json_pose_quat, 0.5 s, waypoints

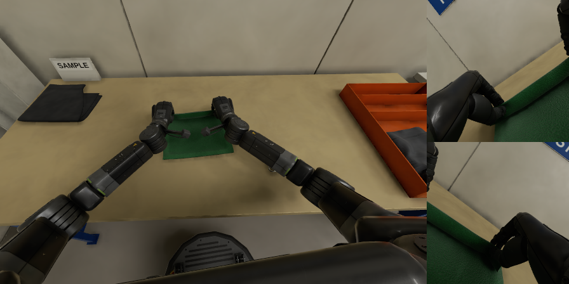R 644 -98 49, 64 11 -76, 76 9 65, 1, tips 16 33 124, 21 50 125, 5 49 127, -12 47 122, -28 49 109. L 644 88 49, 64 -10 -77, -76 9 -64, 1, tips 14 -32 124, 17 -48 125, 4 -48 126, -13 -47 122, -28 -49 110. Base. Head -8 52. Camera 82 -11 586, 58 -9 -81, -14 -99 0
{"right": {"position": [0.644, -0.098, 0.049], "rotation": [0.217, 0.621, 0.705, 0.267], "gripper": 0.001, "thumb": [0.016, 0.033, 0.124], "index": [0.021, 0.050, 0.125], "middle": [0.005, 0.049, 0.127], "ring": [-0.012, 0.047, 0.122], "little": [-0.028, 0.049, 0.109]}, "left": {"position": [0.644, 0.088, 0.049], "rotation": [0.218, -0.620, 0.706, -0.264], "gripper": 0.001, "thumb": [0.014, -0.032, 0.124], "index": [0.017, -0.048, 0.125], "middle": [0.004, -0.048, 0.126], "ring": [-0.013, -0.047, 0.122], "little": [-0.028, -0.049, 0.110]}, "base": [0.000, 0.000, 0.000], "head": [-0.140, 0.909]}

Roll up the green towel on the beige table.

{"right": {"position": [0.622, -0.098, 0.035], "rotation": [0.274, 0.597, 0.684, 0.317], "gripper": 0.000, "thumb": [0.017, 0.053, 0.116], "index": [0.020, 0.036, 0.119], "middle": [0.004, 0.041, 0.121], "ring": [-0.012, 0.048, 0.122], "little": [-0.028, 0.050, 0.109]}, "left": {"position": [0.623, 0.089, 0.035], "rotation": [0.277, -0.598, 0.684, -0.313], "gripper": 0.000, "thumb": [0.018, -0.055, 0.116], "index": [0.019, -0.036, 0.120], "middle": [0.005, -0.041, 0.122], "ring": [-0.013, -0.048, 0.122], "little": [-0.028, -0.050, 0.110]}}
